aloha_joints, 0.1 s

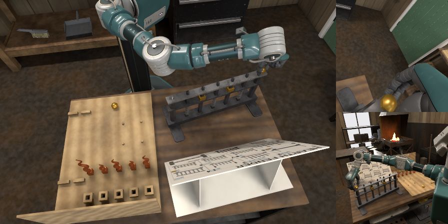R joints 93 12 -73 52 109 -83 -50, 635 61 197, 0 -1 -100, -2 100 -1, 22, tips 14 27 124, 24 64 126, 7 64 125, -9 40 61, -21 40 55. Torso joints 563. Base. Camera 799 -569 823, -39 36 -85, 72 70 -4
[1.631, 0.212, -1.272, 0.904, 1.910, -1.444, -0.871, 0.23, 0.014, 0.027, 0.124, 0.024, 0.064, 0.126, 0.007, 0.064, 0.125, -0.009, 0.040, 0.061, -0.021, 0.040, 0.055, 0.563, 0.000, 0.000, 0.000]

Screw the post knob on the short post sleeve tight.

[1.648, 0.340, -1.349, 1.191, 1.745, -1.217, -0.323, 0.07, 0.017, 0.044, 0.120, 0.022, 0.054, 0.123, 0.006, 0.056, 0.122, -0.010, 0.040, 0.059, -0.021, 0.040, 0.053, 0.564, 0.000, 0.000, 0.000]
